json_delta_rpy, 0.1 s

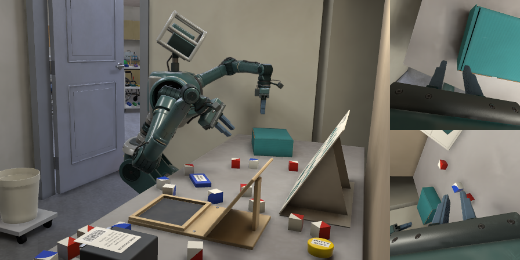R 306 -396 929, 68 32 -66, -35 -65 -67, 22. L 453 182 923, 0 0 -100, 2 -100 0, 34. Base. Camera 351 -1867 1218, -12 97 -19, 99 12 3

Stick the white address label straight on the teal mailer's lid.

{"right": {"position": {"x": -14.8, "y": -10.8, "z": -3.0}, "rotation": {"roll": 1.1, "pitch": -0.5, "yaw": -2.5}}}
